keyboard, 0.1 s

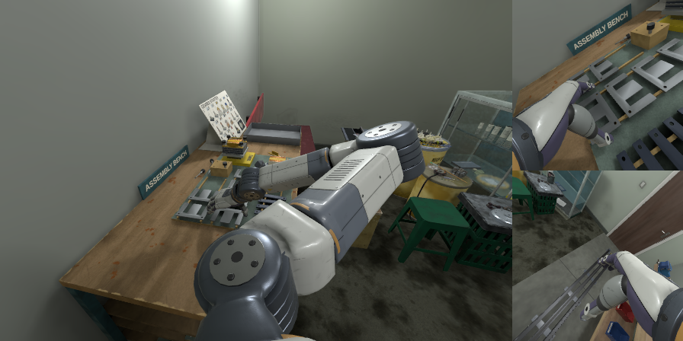R 570 281 -19, 0 100 0, 99 0 12, 96, tips 15 -12 123, 21 106 124, 4 106 125, -13 107 122, -28 104 102. L -85 513 571, 8 97 24, 93 2 -37, 96, tips 15 3 124, 23 -120 118, 4 -126 120, -14 -125 114, -34 -110 99. Base. Head 83 31. Camera 557, 0 52 85, 100 0 0

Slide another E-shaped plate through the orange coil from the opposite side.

L> f4 middle 0 -1 0
